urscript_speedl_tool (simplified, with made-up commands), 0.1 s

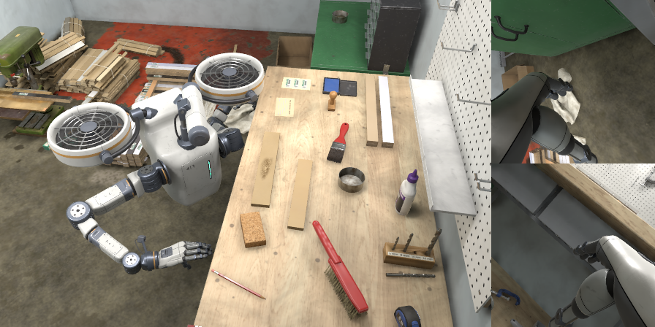R -205 1216 761, 72 68 10, 66 -73 21, 96, tips 15 -12 123, 21 106 124, 4 106 125, -13 107 122, -28 104 102. L -43 1288 1704, -44 88 19, -84 -33 -43, 96, tips 15 12 123, 21 -106 124, 4 -106 125, -13 -107 122, -28 -104 102. Camera 1923, -2 71 71, 100 3 0

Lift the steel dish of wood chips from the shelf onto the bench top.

right: speedl(in_tool([0.002, -0.017, 0.016, 0.00, 0.00, 0.00]), a=5)
right: rq_move(0)
right: set_thumb([0.000, 0.000, 0.000])
right: set_index([0.000, 0.000, 0.000])
right: set_middle([0.000, 0.000, 0.000])
right: set_ring([0.000, 0.000, 0.000])
right: set_little([0.000, 0.000, 0.000])
left: speedl(in_tool([0.007, -0.008, 0.019, 0.00, 0.00, 0.00]), a=5)
left: rq_move(0)
left: set_thumb([0.000, 0.000, 0.000])
left: set_index([0.000, 0.000, 0.000])
left: set_middle([0.000, 0.000, 0.000])
left: set_ring([0.000, 0.000, 0.000])
left: set_little([0.000, 0.000, 0.000])
